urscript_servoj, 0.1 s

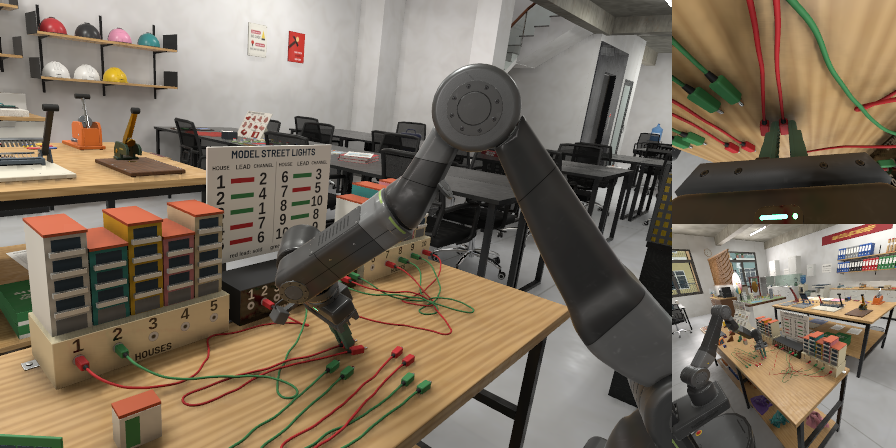R joints -23 50 82 -28 67 136, 576 48 18, -8 -50 -86, 99 -15 0, 12. Torso joints 323. Base. Camera 49 663 466, 66 -71 -26, -71 -70 8
servoj([-0.3933, 0.8742, 1.4289, -0.4825, 1.1759, 2.3814])
rq_move(228)
set_torso([0.323])
set_base([0.000, 0.000, 0.0000])

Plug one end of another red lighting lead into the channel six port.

servoj([-0.3936, 0.8519, 1.4283, -0.4816, 1.1939, 2.3636])
rq_move(255)
set_base([0.000, 0.000, 0.0001])
